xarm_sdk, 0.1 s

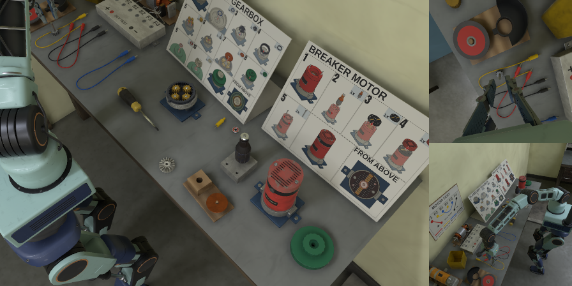R 354 594 87, 0 0 -100, 99 -14 0, 28. Base. Camera 16 -643 1005, 37 41 -84, 74 -67 0
arm.set_servo_cartesian([353.9, 594.4, 87.0, 179.8, -0.1, 82.2])
arm.set_gripper_position(170)
base.move(0.0, 0.0, 0.0)

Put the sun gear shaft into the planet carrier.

arm.set_servo_cartesian([353.8, 595.8, 83.0, 179.8, -0.2, 82.2])
base.move(0.0, -0.1, 0.0)
